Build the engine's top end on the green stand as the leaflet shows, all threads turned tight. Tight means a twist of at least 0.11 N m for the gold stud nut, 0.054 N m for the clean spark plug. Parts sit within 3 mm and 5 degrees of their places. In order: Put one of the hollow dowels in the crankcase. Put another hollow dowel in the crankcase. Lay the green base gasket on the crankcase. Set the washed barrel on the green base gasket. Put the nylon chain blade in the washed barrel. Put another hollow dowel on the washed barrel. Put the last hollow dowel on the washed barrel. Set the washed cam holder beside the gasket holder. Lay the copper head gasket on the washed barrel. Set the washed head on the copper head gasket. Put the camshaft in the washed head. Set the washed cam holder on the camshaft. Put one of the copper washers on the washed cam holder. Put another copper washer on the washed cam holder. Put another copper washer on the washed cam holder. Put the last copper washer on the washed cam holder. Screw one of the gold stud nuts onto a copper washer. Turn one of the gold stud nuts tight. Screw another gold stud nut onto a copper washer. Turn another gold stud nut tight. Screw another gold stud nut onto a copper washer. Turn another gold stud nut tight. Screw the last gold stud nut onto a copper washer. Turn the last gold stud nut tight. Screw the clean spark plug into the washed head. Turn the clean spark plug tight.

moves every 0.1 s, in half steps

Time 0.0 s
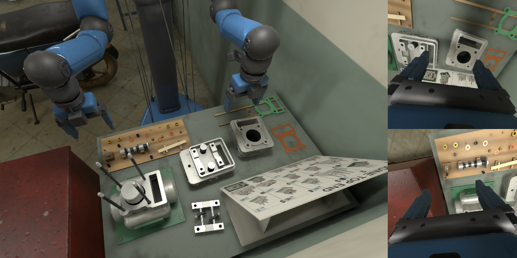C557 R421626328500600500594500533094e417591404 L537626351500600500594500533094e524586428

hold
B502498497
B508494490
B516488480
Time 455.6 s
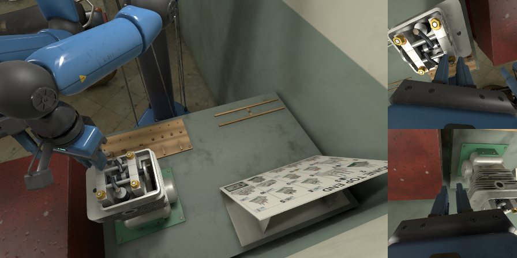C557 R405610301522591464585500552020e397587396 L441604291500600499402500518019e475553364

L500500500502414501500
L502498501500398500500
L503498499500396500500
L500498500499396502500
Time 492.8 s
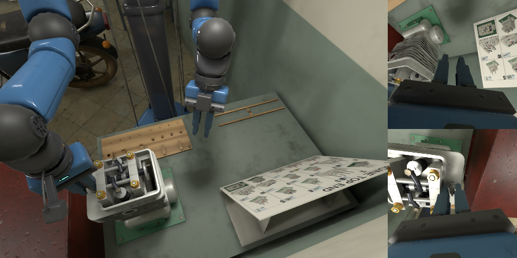C557 R437611280500600500424500436015e415566356 L502610315490591459597500475020e506588413

R500500500500400500500
R500498500500398500500
R500500500500398500500
R500500500501398498500
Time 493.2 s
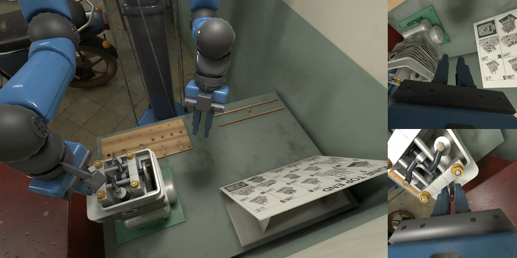C557 R437611280500600500491500400015e415566356 L502610315490591459597500475020e506588413

R499498502501396498500
R499498502500396500500
R500500500500398500500
R502500501500398500500
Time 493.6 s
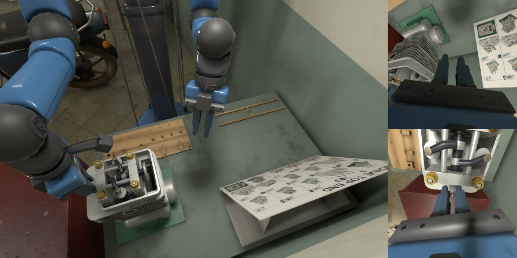C557 R437611280500600500565500424015e415566356 L501610315490591459597500475020e506588413

R500500500500398500500
R500500500500398500500
R500498500500398500500
R500498500500396500500
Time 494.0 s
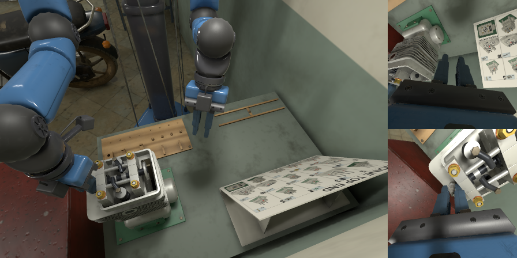C557 R437611280500600500600500492015e415566356 L502610315490591459597500475020e506588413

R499500502500396500500
R499500502500398500500
R500500500500398500500
R500500500500398500500
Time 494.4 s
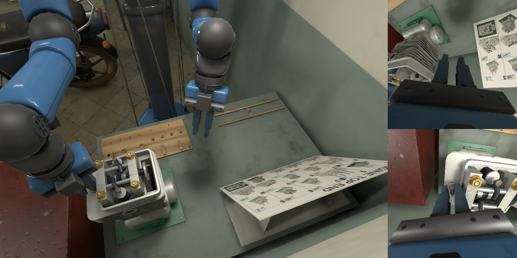C557 R437611280500600500576500566015e415566356 L502610315490591459597500475020e506588413

R500498500500398500500
R500498500500396500500
R500500500500396500500
R500500500500398500500
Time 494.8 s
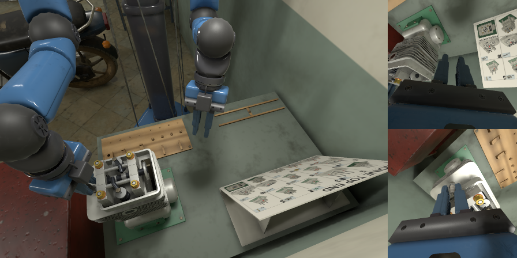C557 R437611280500600500506500600015e415566356 L502610315490591459597500475020e506588413

R500500500500398500500
R499498502500398500500
R499498502500398500500
R500500500500396500500
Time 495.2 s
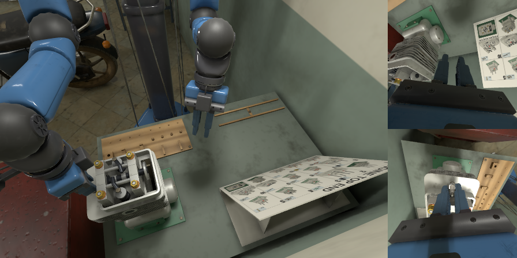C557 R437611280500600500434500575015e415566356 L502610315490591459597500475020e506588413

R500500500500396500500
R500500500500398500500
R500500500500398500500
R500498500500404500500
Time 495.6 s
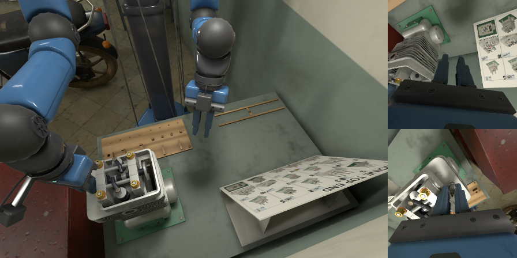C557 R437611280500600500400500506015e415566356 L502610315490591459597500475020e506588413

R500498500500440500500
R500500500500480500500
R499500502
hold
R500498500500500500485
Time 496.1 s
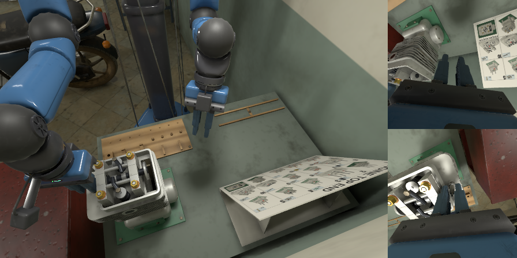C557 R437611280500600500401500489015e415566356 L502610315490591459597500475020e506588413

hold
R502500501
hold
R499500502500508500500
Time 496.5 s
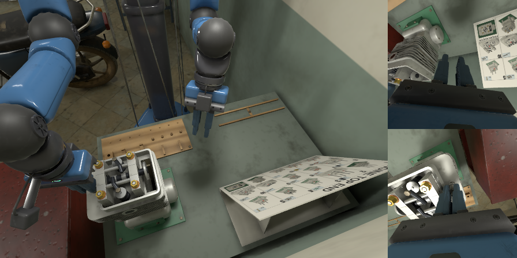C557 R437611280500600500401500489009e415566356 L501610315490591459597500475020e506588413

R499500502500544500500
R500500500500582500500
R500500500500600500500
R500500500500604500500
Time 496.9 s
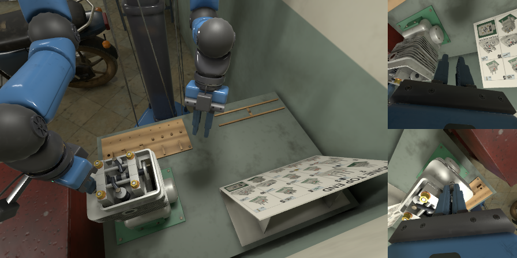C557 R437611280500600500408500540009e415566356 L502610315490591459597500475020e506588413

R500500500500602500500
R500500500500602500500
R500500500500604500500
R500500500500604500500
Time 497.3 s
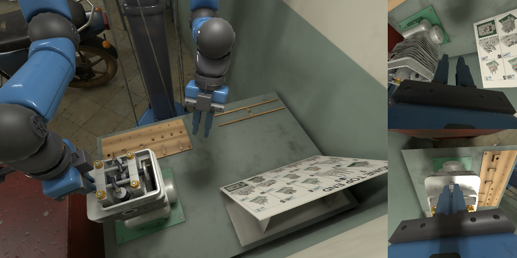C557 R437611280500600500465500593009e415566356 L501610315490591459597500475020e506588413

R500500500500602500500
R500500500500602500500
R500500500500604500500
R500500500500604500500
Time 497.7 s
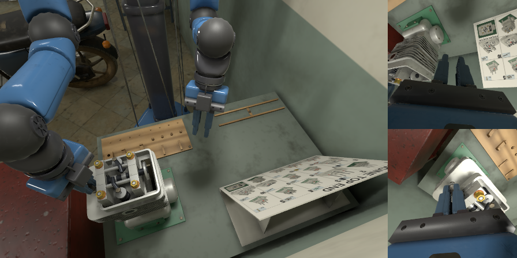C557 R437611280500600500541500591009e415566356 L502610315490591459597500475020e506588413

R500502500500602500500
R500502500500602500500
R500502500500604500500
R500502500500604500500
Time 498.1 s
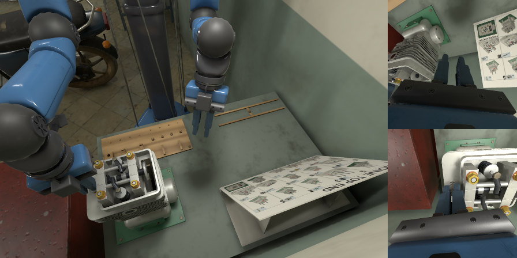C557 R437611280500600500590500544009e415566356 L502610315490591459597500475020e506588413

R500502500500602500500
R500502500500602500500
R500502500500602500500
R500502500500604500500
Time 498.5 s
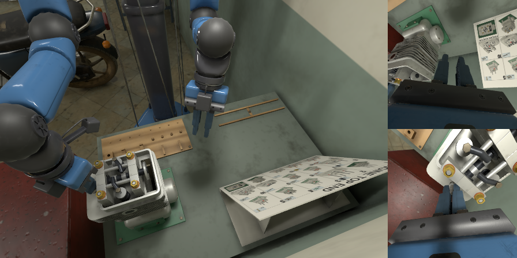C557 R437611280500600500591500458009e415566356 L502610315490591459597500475020e506588413

R500502500500604500500
R500502500500602500500
R500502500500602500500
R500502500500604500500
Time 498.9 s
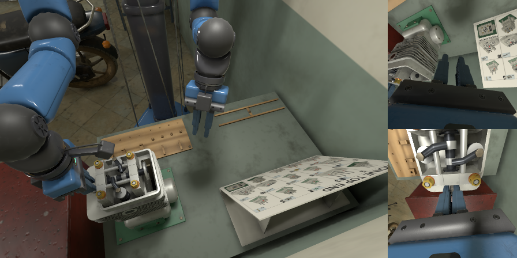C557 R437611280500600500534500406009e415566356 L501610315490591459597500475020e506588413

R500502500500604500500
R500502500500602500500
R500502500500602500500
R500502500500604500500
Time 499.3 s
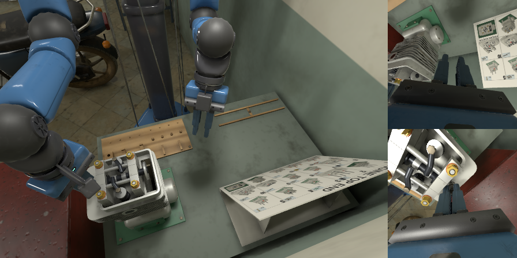C557 R437611280500600500457500410009e415566356 L501610315490591459597500475020e506588413

R500502500500604500500
R500502500500596500500
R500502500500558500500
R500502500500520500500
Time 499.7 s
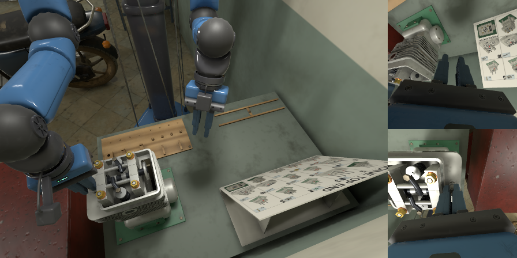C557 R437611280500600500411500454009e415566356 L501610315490591459597500475020e506588413

hold
hold
R500502500500500500510
R500502500500500500506
hold
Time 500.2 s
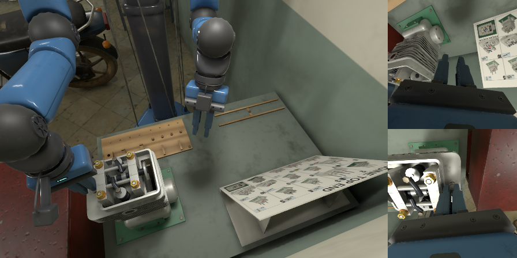C557 R437611280500600500410500457009e415566356 L501610315490591459597500475020e506588413

hold
R500500500500490500500
R499498502500454500500
R499498502500414500500
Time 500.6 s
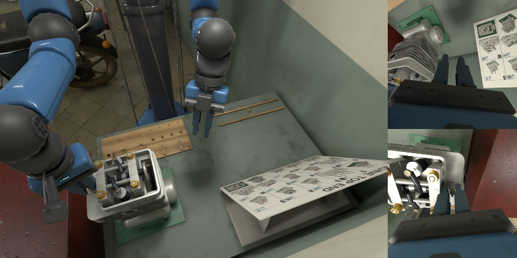C557 R437611280500600500423500436015e415566356 L502610315490591459597500475020e506588413

R500500500500398500500
R500500500500396500500
R500498500500394500500
R500498500501394498500
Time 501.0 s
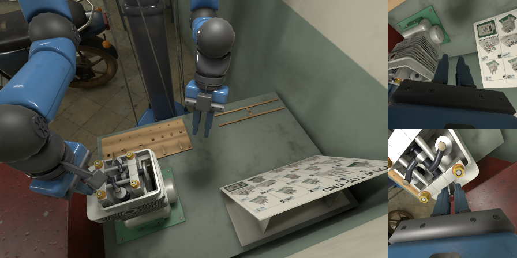C557 R437611280500600500483500401015e415566356 L502610315490591459597500475020e506588413

R500500500501394498500
R499500502500396500500
R499498502500394500500
R500498500500394500500
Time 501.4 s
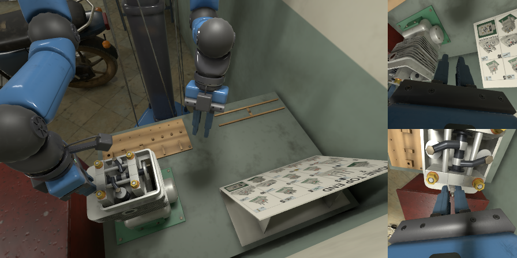C557 R437611280500600500568500427015e415566356 L501610315490591459597500475020e506588413

R500500500500396500500
R500500500500394500500
R500500500500394500500
R500498500500394500500
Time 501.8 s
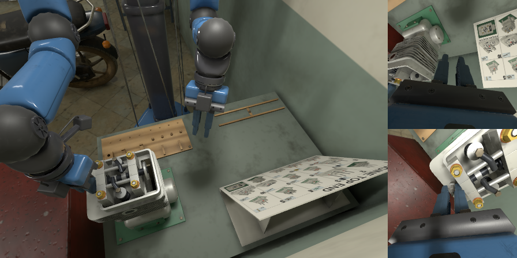C557 R437611280500600500599500488015e415566356 L502610315490591459597500475020e506588413

R500498500500394500500
R500498500500396500500
R499500502500396500500
R501500503500394500500
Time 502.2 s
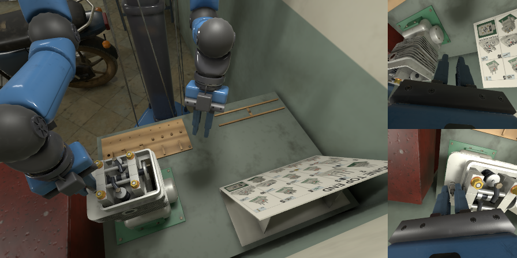C557 R437611280500600500577500564015e415566356 L502610315490591459597500475020e506588413

R500500500500394500500
R500498500500402500500
R500498500500440500500
R500500500500480500500
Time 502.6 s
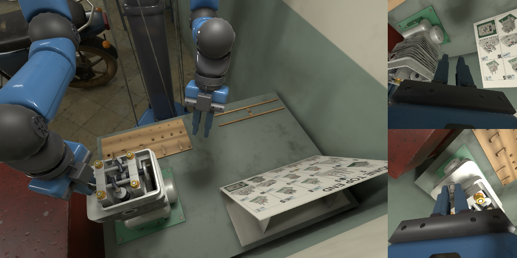C557 R437611280500600500520500598015e415566356 L502610315490591459597500475020e506588413

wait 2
R499498502500500500485
hold
R500500500
hold
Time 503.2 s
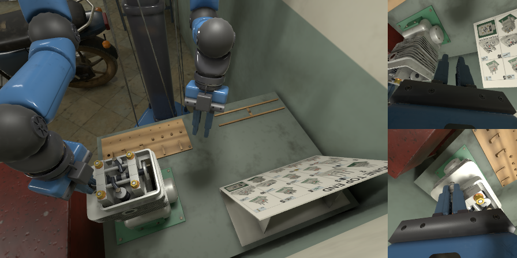C557 R437611280500600500520500598009e415566356 L501610315490591459597500475020e506588413

hold
hold
R500500500500508500500
R500500500500546500500
R500500500500584500500
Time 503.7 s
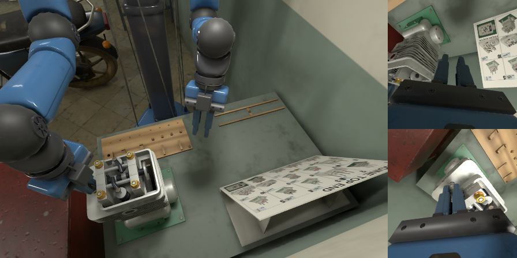C557 R437611280500600500535500594009e415566356 L501610315490591459597500475020e506588413

R500500500500600500500
R500500500500604500500
R500500500500606500500
R500500500500606500500
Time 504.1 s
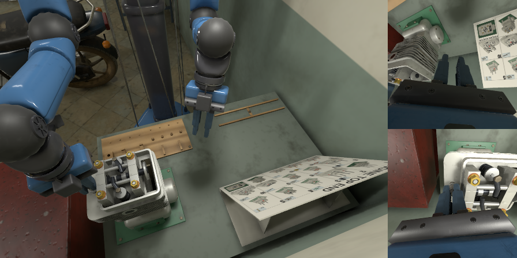C557 R437611280500600500591500541009e415566356 L502610315490591459597500475020e506588413

R500500500500604500500
R500500500499604502500
R500500500499604502500
R500500500500604500500
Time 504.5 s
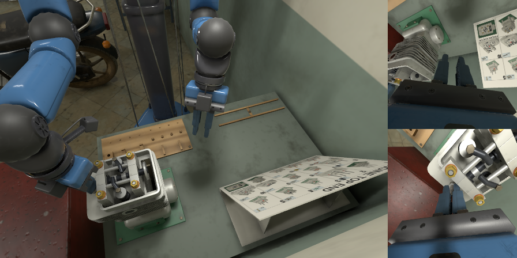C557 R437611280500600500596500473009e415566356 L502610315490591459597500475020e506588413

R500500500500606500500
R500500500500606500500
R500500500500604500500
R500500500500604500500
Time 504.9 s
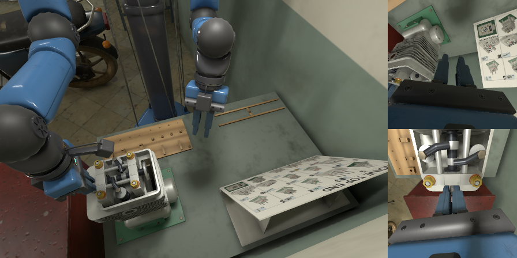C557 R437611280500600500538500407009e415566356 L502610315490591459597500475020e506588413

R500500500500604500500
R500500500500606500500
R500500500500604500500
R499500502499604502500
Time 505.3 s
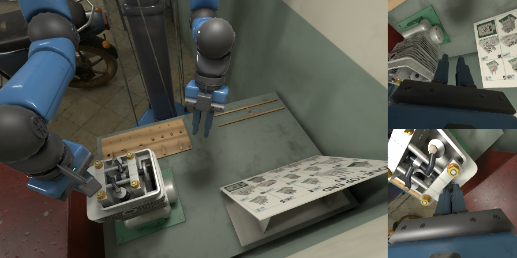C557 R437611280501600500460500408009e415566356 L501610315490591459597500475020e506588413

R499500502499606502500
R499500502500598500500
R500500500500560500500
R500500500500522500500
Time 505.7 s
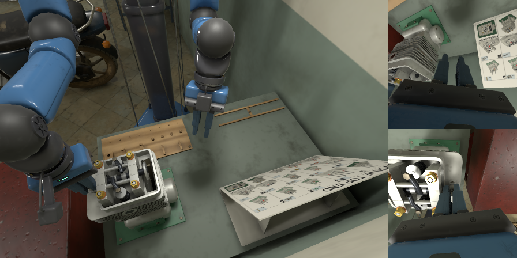C557 R437611280500600500412500452009e415566356 L501610315490591459597500475020e506588413

hold
hold
R500500500500500500510
R500500500500500500506
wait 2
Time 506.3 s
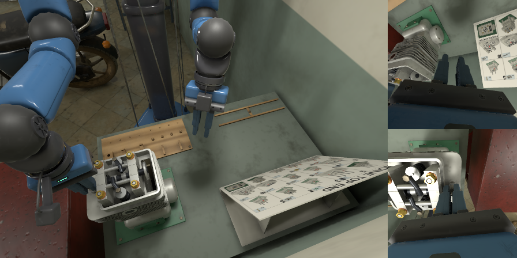C557 R437611280500600500411500454009e415566356 L502610315490591459597500475020e506588413

hold
hold
R500500500500492500500
R499498502500456500500
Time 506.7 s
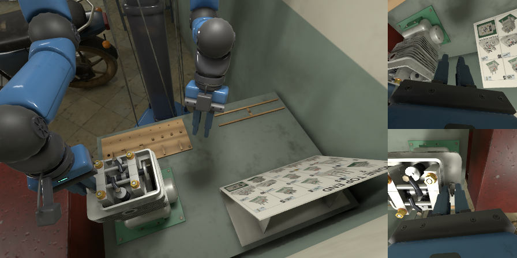C557 R437611280500600500413500452015e415566356 L502610315490591459597500475020e506588413

R499496502500416500500
R500494500500398500500
R500494500500394500500
R500494500501394498500
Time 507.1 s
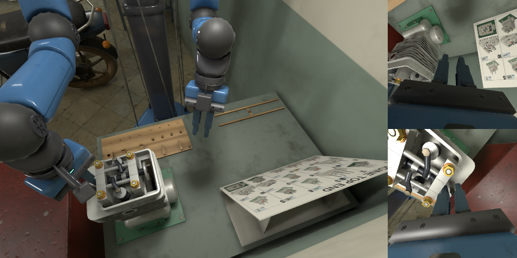C557 R437610280500600500457500410015e415566356 L501610315490591459597500475020e506588413

R500496500501394498500
R500496500500394500500
R499494502500396500500
R499494502500396500500
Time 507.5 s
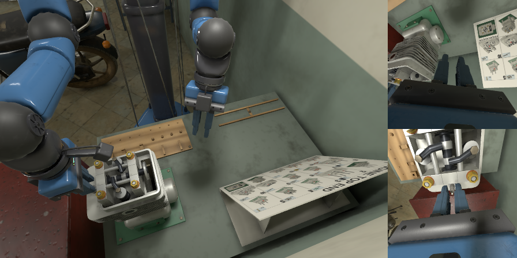C557 R437609280500600500545500411015e415566356 L501610315490591459597500475020e506588413

R500496500500394500500
R502496501500394500500
R500494500500394500500
R500494500500394500500
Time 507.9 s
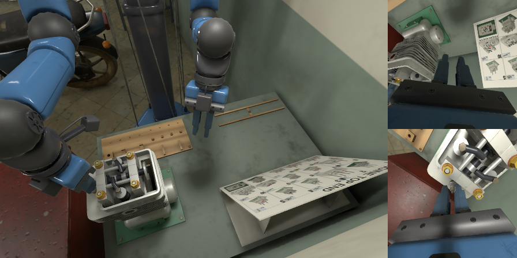C557 R437609280500600500596500471015e415565355 L502610315490591459597500475020e506588413

R500496500500402500500
R500498500500440500500
hold
R500498500500498500500
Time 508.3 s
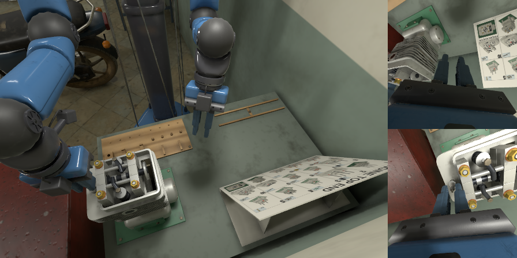C557 R437608280500600500598500518015e415565355 L502610315490591459597500475020e506588413

hold
R499498502
R498488506498500499500
R493480512496500498500
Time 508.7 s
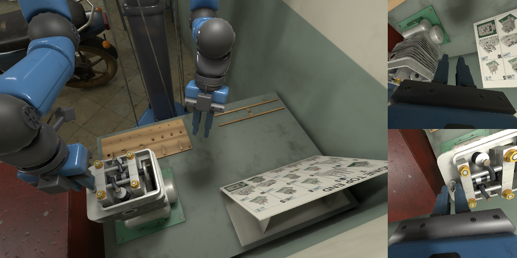C557 R437607280500600499598500518015e415566356 L502610315490591459597500475020e506588413

R483484532488502497500
R473492556480502496500
R465494574474502496500
R460494583471504497500
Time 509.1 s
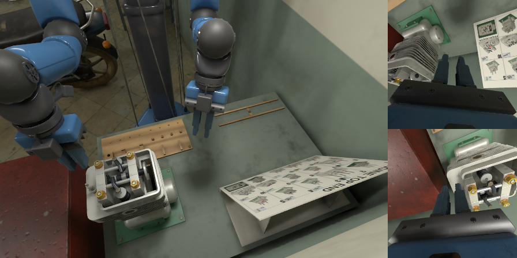C557 R430604293503598482599500517015e410577371 L502610315490591459597500475020e506588413

R455494583469504496500
R457494573471502497500
R467496556479502498500
R479498535487502499500
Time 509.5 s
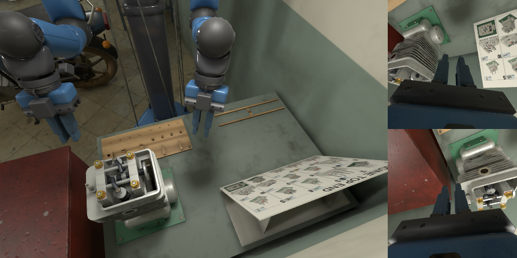C557 R422603308505593464599500515015e403587395 L501610316490591459597500475020e506588413

R491500516
hold
hold
hold
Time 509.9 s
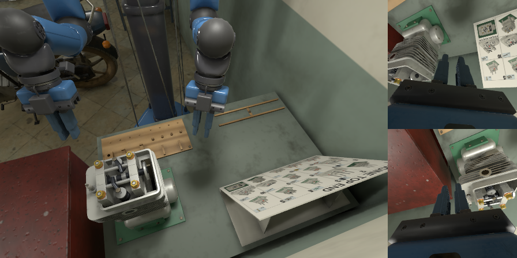C557 R421603309505593463599500514015e402588398 L502610315490591459597500475020e506588413

R500500500500500500540
R499500502500500500540
R499500502500500500540
R500500500500500500540
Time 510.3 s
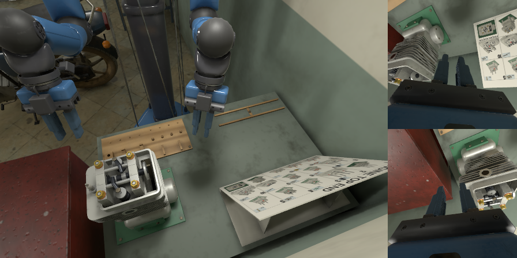C557 R421603309505593463599500514032e402588398 L501610315490591459597500475020e506588413

R500500500500500500528
hold
R500498500
hold
